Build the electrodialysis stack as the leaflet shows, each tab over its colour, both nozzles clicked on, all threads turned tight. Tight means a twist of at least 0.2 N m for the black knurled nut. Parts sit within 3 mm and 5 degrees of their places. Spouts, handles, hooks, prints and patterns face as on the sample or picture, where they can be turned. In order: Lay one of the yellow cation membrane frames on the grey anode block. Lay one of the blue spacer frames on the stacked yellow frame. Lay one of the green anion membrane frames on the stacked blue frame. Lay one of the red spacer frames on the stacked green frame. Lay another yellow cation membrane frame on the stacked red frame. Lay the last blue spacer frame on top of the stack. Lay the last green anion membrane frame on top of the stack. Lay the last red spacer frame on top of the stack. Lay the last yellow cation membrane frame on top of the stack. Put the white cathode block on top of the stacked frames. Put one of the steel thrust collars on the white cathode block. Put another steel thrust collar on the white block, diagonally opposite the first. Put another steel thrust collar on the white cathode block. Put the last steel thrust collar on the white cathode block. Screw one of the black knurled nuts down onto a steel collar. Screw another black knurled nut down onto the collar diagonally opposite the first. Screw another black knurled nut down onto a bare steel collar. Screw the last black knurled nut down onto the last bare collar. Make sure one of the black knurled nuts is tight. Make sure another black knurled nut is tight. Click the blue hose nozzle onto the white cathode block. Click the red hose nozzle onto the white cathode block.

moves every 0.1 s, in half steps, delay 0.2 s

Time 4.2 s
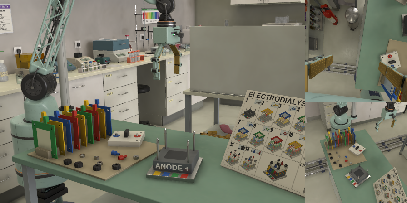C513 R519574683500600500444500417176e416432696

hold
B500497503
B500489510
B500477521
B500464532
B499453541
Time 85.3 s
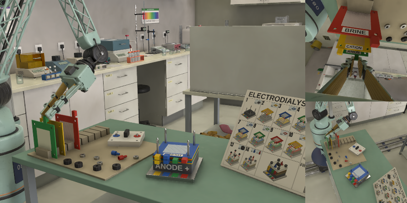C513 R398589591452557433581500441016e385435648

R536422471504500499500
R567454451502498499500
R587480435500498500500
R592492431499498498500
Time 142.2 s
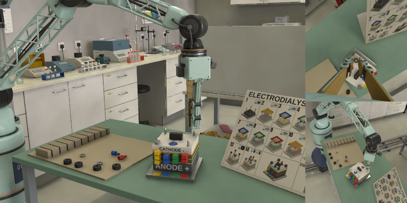C513 R538596565500600500523500403020e432476605

R500526500
R500524500
R500516500
hold
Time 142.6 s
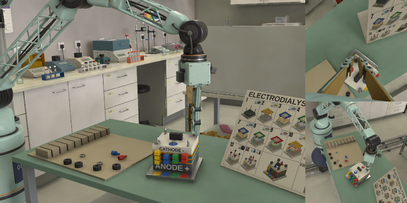C513 R538600565500600500523500403020e433478605

hold
hold
R500500500502500499511
hold
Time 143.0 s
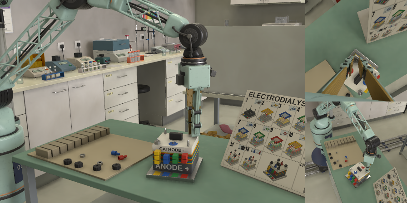C513 R538603565500600500523500403020e434478605

hold
hold
hold
hold
R500472500
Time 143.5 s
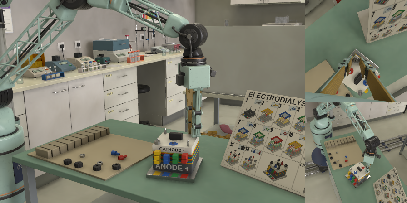C513 R538603565500600501523500403031e434478605

R494448500
R462442506500496500500
R426462513500494500500
R398478519500494500500
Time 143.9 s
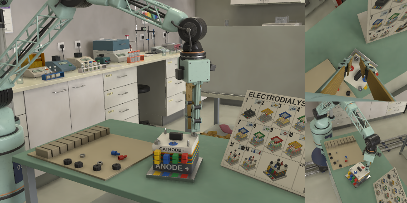C513 R537598565501600500523500403031e432476605

R393486521501494502500
R388494521501492504500
R388496521501492504500
R386498521501492504500
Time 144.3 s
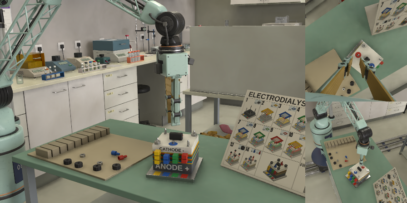C513 R519592568502600500527499404031e417461609

R388504521500492504500
R390512520500492504500
R392518519501492504503
R394528519502492506500
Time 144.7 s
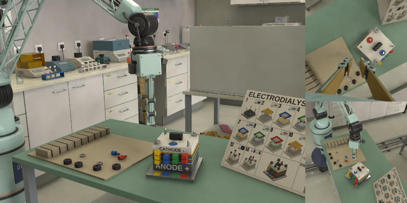C513 R496592572502600500533499406031e401448613

R392532519502492506500
R394536521501492504500
R394534519501492504500
R394534519501492504500
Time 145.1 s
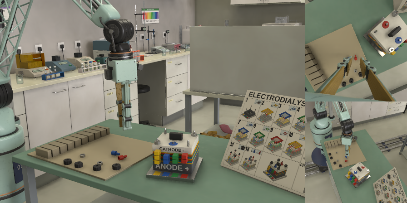C513 R471598576502600500539499408034e388440616

R396536518500492504500
R396536518500492504500
R398536519501494504500
R408536516501494504500
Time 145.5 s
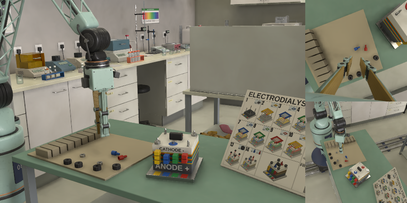C513 R449606580502600500544499410034e378435617

R427540515501494504500
R452546509
R474548504
R492534501500500504500
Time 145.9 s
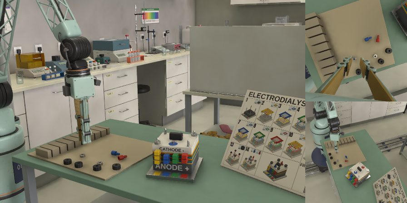C513 R432614583502600500548500412034e372433618

R500516500
hold
hold
R501518502500500500497
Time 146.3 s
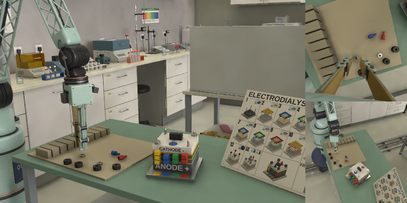C513 R430620583500600500548500412034e376435615

R501536502
R502544499
R500534500
R500520500
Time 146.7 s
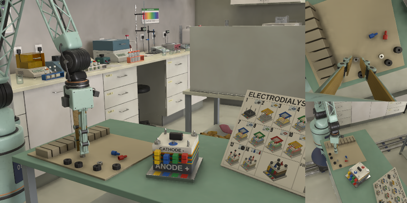C513 R430625583500600500548500412031e379437613

hold
hold
R500500500500500500486
hold
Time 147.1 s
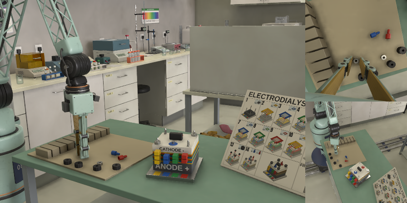C513 R430628583500600500548500412031e383439611

hold
hold
hold
R500500500500500500496
hold
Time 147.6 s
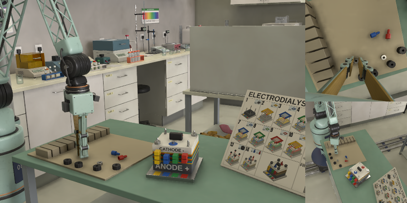C513 R430628583500600500548500412019e383439611

hold
R502474499
R507448497
R533432485
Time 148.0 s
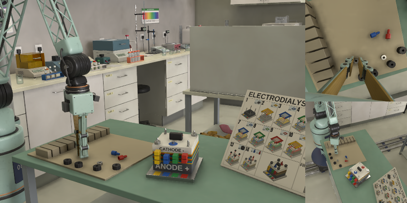C513 R430628583500600500548500412019e383439611

R565440469
R585446459
R593452457
R595454456
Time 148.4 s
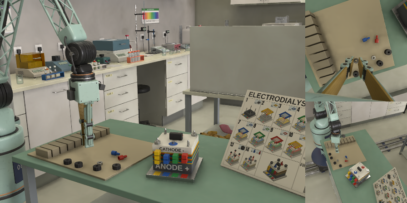C513 R439615580499600500548501412019e377436615

R595454456
R595454456
R595454456
R595456458
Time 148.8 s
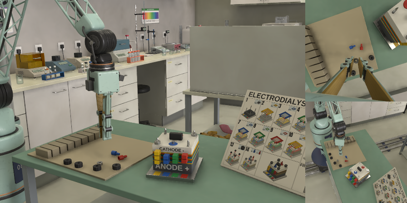C513 R458605571498600501548501412019e383439612

R597456457
R596460455
R598466454
R600476454
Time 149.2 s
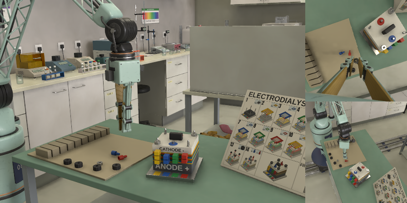C513 R477595562498600501548502412019e391444609

R604484452
R604494452
R604500452
R603504450
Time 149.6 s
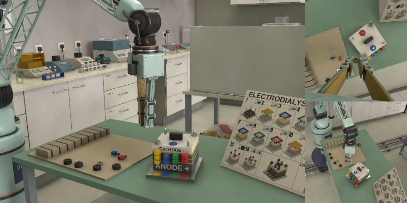C513 R498590553498600501548502412019e403453603

R603504450
R598504454
R587510459
R563524470
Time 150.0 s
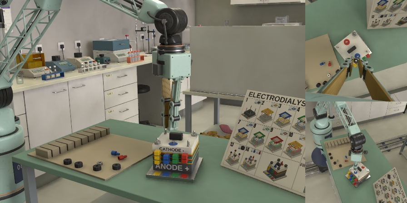C513 R518590544498600501548502412019e419467596

R538536481
R517530494
R506516498
hold
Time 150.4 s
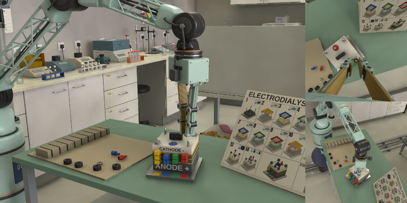C513 R530594539499600501548501412019e429480591

R500502500
hold
hold
R500508500
R500516500
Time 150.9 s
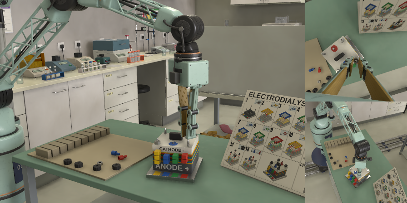C513 R530596539500600500548500412019e429480591

R500524500
R500524500
R500524500
R500524500
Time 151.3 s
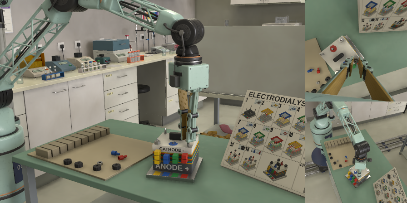C513 R530599539500600500548501412019e430480591

R500516500
hold
hold
hold
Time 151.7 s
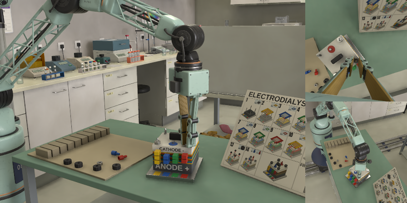C513 R530603539500600500548500412019e431482591

R500500500500500500511
hold
hold
hold
hold
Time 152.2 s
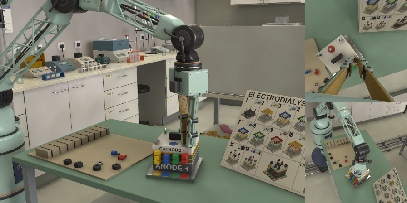C513 R530603539500600500548500412019e430482590

hold
R500474500
R494450502
R464442512500496500500
R429460520500492500500
